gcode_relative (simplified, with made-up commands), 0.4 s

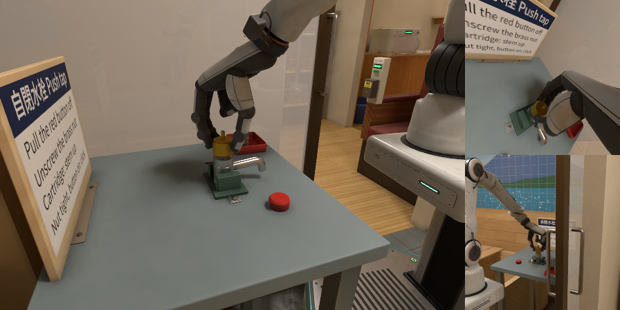R 587 -6 101, 1 1 -100, 69 -73 0, 35, tips 21 40 176, 33 96 178, 8 95 177, -14 61 79, -31 59 72. Base. Camera 671 504 297, -18 -90 -40, -98 20 -1

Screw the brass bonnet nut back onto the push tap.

G91 G1 X1.6 Y1.6 Z-0.1 A-0.4 B-0.2 C-42.9 S19.6
